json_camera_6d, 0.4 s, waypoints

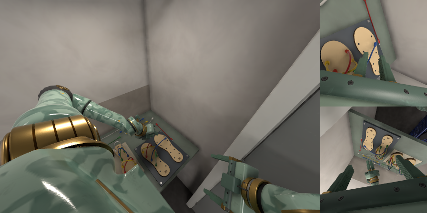R 175 227 359, -31 23 92, -37 86 -34, 100. L -37 174 664, 48 38 79, 86 -39 -33, 26. Base. Head 46 39. Camera 708, 0 -78 -63
{"right": {"position": [0.175, 0.227, 0.359], "rotation": [0.875, 0.448, 0.182, -0.372, 0.864, -0.339], "gripper": 0.100}, "left": {"position": [-0.037, 0.174, 0.664], "rotation": [-0.179, -0.838, 0.515, 0.860, -0.387, -0.332], "gripper": 0.026}, "base": [0.000, 0.000, 0.000], "head": [0.799, 0.682]}

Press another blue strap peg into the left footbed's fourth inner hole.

{"right": {"position": [0.175, 0.227, 0.359], "rotation": [0.875, 0.448, 0.182, -0.372, 0.864, -0.340], "gripper": 0.100}, "left": {"position": [0.007, 0.193, 0.735], "rotation": [-0.099, -0.849, 0.519, 0.860, -0.336, -0.385], "gripper": 0.026}, "base": [0.000, 0.000, 0.000], "head": [0.798, 0.682]}
